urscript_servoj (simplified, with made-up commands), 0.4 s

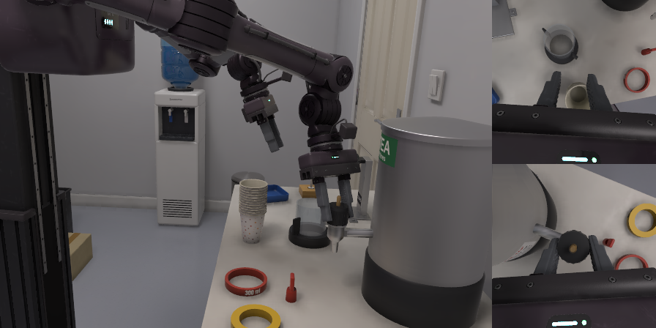R joints 74 -7 -97 38 -80 -30 14, 600 -60 175, 22 -36 -91, -84 -54 0, 40. L joints 39 49 -49 120 -84 -46 -49, 459 167 252, 42 -7 -91, -16 -99 0, 36. Torso joints 899. Base. Camera 528 -835 475, -14 96 -26, 99 15 3
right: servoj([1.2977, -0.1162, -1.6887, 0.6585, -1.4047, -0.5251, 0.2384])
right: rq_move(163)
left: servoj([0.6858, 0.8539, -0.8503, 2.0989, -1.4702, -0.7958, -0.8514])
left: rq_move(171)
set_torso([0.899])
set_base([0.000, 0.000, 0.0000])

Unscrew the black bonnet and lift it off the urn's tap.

right: servoj([1.3359, 0.1814, -1.7511, 1.1578, -1.1766, -0.5517, -0.2156])
right: rq_move(186)
left: servoj([0.6833, 0.8540, -0.8513, 2.0969, -1.4657, -0.7981, -0.8556])
set_torso([0.900])
set_base([0.000, 0.000, -0.0003])
